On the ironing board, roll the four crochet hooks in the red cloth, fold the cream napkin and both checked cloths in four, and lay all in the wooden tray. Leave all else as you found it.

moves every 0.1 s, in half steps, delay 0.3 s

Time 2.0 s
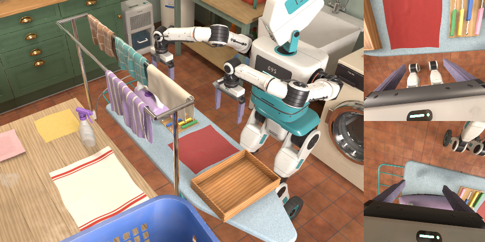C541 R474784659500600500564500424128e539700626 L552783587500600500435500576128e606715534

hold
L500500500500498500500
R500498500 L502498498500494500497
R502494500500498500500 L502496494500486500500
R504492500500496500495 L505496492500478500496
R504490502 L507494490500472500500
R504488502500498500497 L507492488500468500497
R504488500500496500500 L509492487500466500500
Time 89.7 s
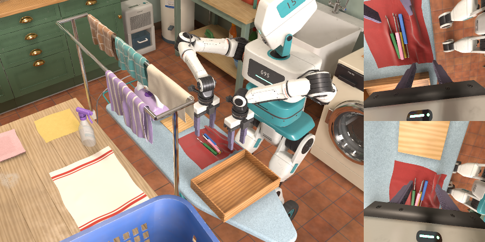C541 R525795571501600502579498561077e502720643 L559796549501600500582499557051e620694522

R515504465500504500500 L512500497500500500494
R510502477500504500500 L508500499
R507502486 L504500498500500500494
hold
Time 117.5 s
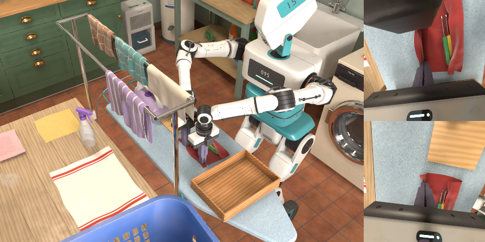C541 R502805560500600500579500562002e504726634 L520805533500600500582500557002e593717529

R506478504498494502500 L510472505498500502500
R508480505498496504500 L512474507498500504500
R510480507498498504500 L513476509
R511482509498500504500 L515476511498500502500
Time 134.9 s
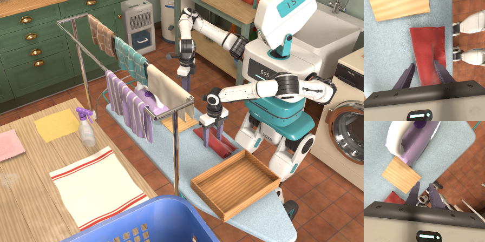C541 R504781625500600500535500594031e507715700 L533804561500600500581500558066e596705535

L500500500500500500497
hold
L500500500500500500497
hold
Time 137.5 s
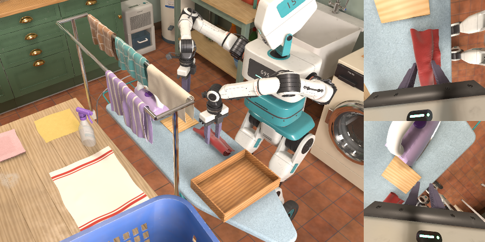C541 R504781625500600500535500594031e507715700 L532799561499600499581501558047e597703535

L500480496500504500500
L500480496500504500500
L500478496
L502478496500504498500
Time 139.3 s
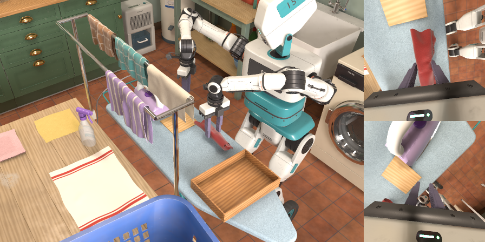C541 R504781625500600500535500594031e507715700 L533787559500600499585501553047e600699534

L512464475500524498500
L512476471500526498500
L512486469500526500500
L512492467500526500500
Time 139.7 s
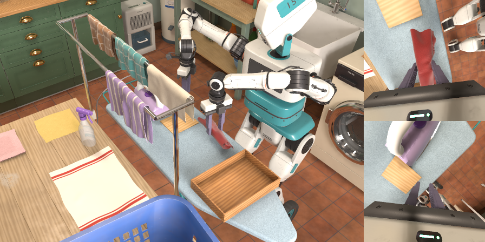C541 R504781625500600500535500594031e507715700 L534781555499600499591501542046e604697532

L513494463500528500500
L513496463500528500500
L513496463500526498500
L513496461500526498500
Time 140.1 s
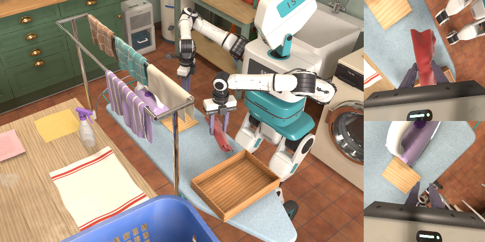C541 R504781625500600500535500594031e507716700 L537776548500600499597501523046e608698527

L513496461500528500500
L513496461500528500500
L515498459500526500500
L515498459500526500500
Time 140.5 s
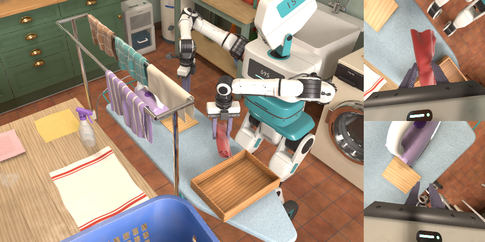C541 R504781625500600500535500594031e507716700 L540776540500600500600500502046e612700522

L513498461498528500500
L513498461498528500500e517504489
L513500461500526500500e517506487
L513500461500526500500e517510485
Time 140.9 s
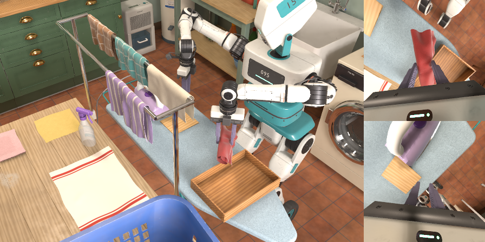C541 R504781625500600500535500594031e507716700 L543775531500600500598500480046e617702517

L513500459500526500500e517510485
L513500459500528500500
L515502457500528500500
L515502459500526500500
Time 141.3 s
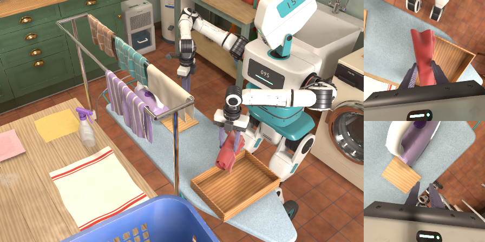C541 R504781625500600500535500594031e507716700 L546775522500600499592500460046e621704514

L513502461498526500500
L511504465498528500500
L510504467500528500500
L510506473500526500500
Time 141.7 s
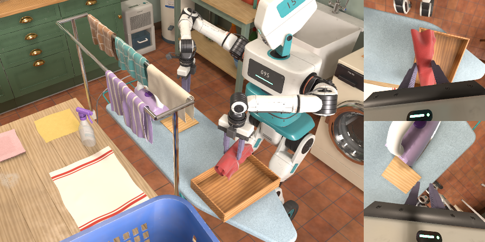C541 R504781625500600500535500594031e507716700 L549775512500600500581500442046e625707511

L508512478500522500500
L505524484500518500500
L503534488500514500500
L503530492500508498500
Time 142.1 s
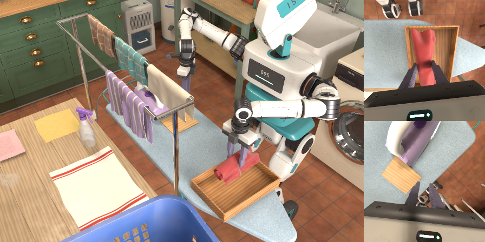C541 R504781625500600500535500594031e507716700 L552776505499600500567500426046e627709509

L502518496498504500500
hold
L500500500500500500500
hold
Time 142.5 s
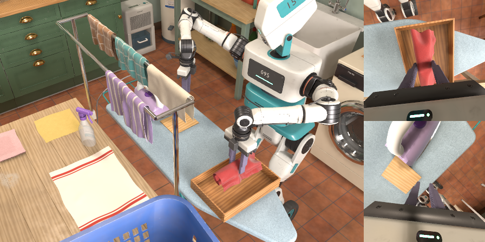C541 R504781625500600500535500594031e507716700 L553783502500600500559500419046e627713507

hold
hold
hold
L500502502502500502500
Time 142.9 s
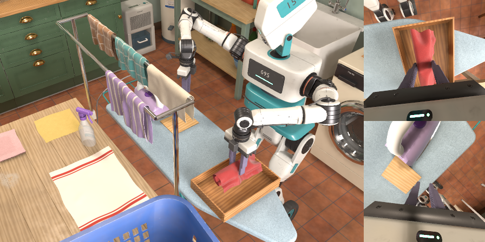C541 R504781625500600500535500594031e507716700 L553784502500600499558500419046e628713507

L498502506504500502500
L493504508508500505500
L491508509510500507500
L493512512511500509500
L493514512515500509500
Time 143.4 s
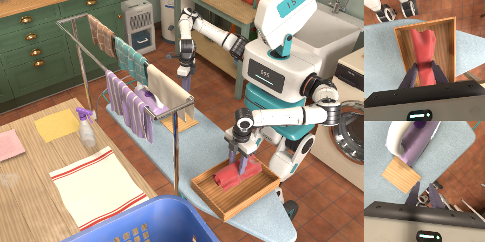C541 R504781625500600500535500594031e507716700 L552784503499600502558502419046e628714507

L493514510515500511500
L496514506515500511500
L498516506513500509500
L498516502512500507500
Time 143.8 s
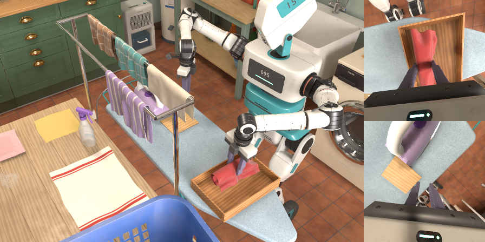C541 R504781625500600500535500594031e507716700 L551786505493599510558512419046e630717505

L502518498508500507500
L506518494506500504500
L509518491500500500500
L509514487496500498500
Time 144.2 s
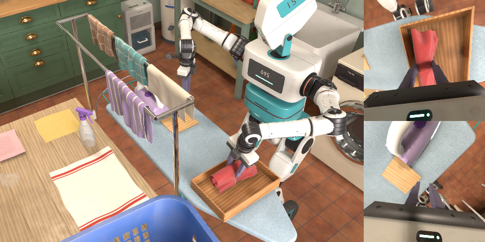C541 R504781625500600500535500594031e507716700 L550790506485597521556525421046e634722502

L511512485494500496500
L513512481494500496500
L511512481494500496500
L513512483494500496500e500492502
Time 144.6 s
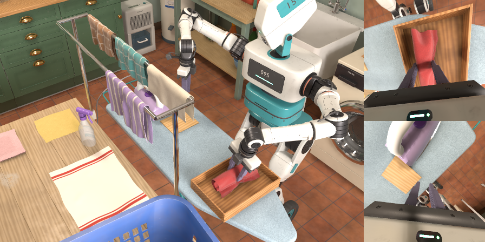C541 R504781625500600500535500594031e507716700 L552794504485597521556525421046e636724501

L513510483492500495500
L513508481490500493500
L513512481488500493500
L511512481488500493500
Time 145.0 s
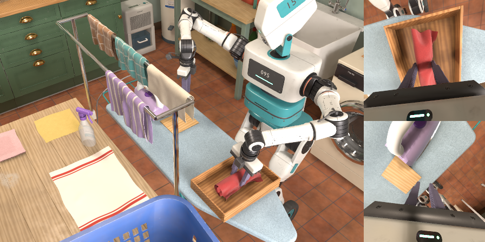C541 R504781625500600500535500594031e507716700 L555797500489598516557520420046e636723501

L513510481490500493500
L513508481490500493500
L513506481490500493500
L513506481490500493500
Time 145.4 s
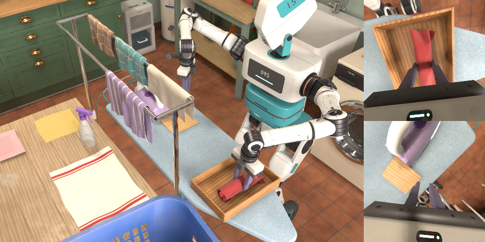C541 R504781625500600500535500594031e507716700 L558799495494599508558510419046e635722502

L513506481492500493500
L511506485
L507504490498500500497
L504504494
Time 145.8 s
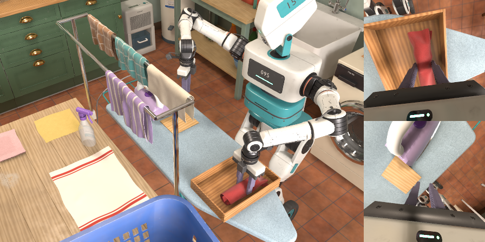C541 R504781625500600500535500594031e507716700 L561801491499600501558501419046e635722502

hold
hold
hold
hold
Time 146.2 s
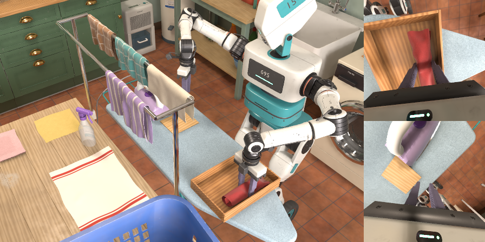C541 R504781625500600500535500594031e507716700 L562801489500600500558500419046e635722502

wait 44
L500504500
L500506500
hold
hold
hold
hold
hold
L500500500500500500500
hold
hold
hold
hold
